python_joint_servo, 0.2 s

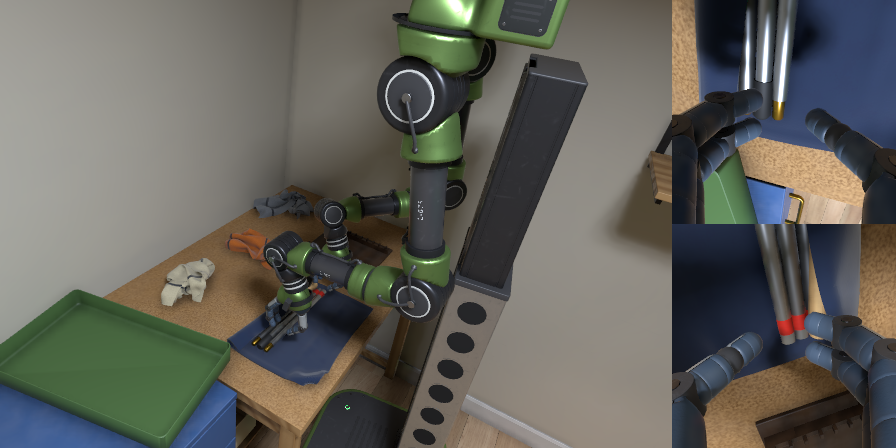R joints -39 -14 100 21 -101 54, 284 -38 89, 23 -5 -97, 94 -24 24, 30, tips 0 -24 146, 12 23 147, -12 23 147. L joints -11 -19 104 1 -110 3, 310 177 87, 24 -4 -97, -96 13 -24, 30, tips 0 24 145, 12 -23 146, -12 -23 146. Torso joints 816. Base. Camera -36 956 939, 25 -81 -52, -92 -37 13
right.servo_j([-0.683, -0.251, 1.748, 0.370, -1.767, 0.949])
right.gripper.move(0.030)
right.move_thumb(0.000, -0.024, 0.146)
right.move_index(0.012, 0.023, 0.147)
right.move_middle(-0.012, 0.023, 0.147)
left.servo_j([-0.184, -0.339, 1.812, 0.024, -1.925, 0.046])
left.gripper.move(0.030)
left.move_thumb(0.000, 0.024, 0.145)
left.move_index(0.012, -0.023, 0.146)
left.move_middle(-0.012, -0.023, 0.146)
torso.move(0.816)
base.move(0.000, 0.000, 0.000)

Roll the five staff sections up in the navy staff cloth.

right.servo_j([-0.619, -0.170, 1.674, 0.320, -1.827, 0.803])
left.servo_j([-0.185, -0.237, 1.733, 0.025, -1.948, 0.048])
left.move_thumb(0.000, 0.025, 0.146)
left.move_index(0.012, -0.023, 0.147)
left.move_middle(-0.012, -0.024, 0.146)
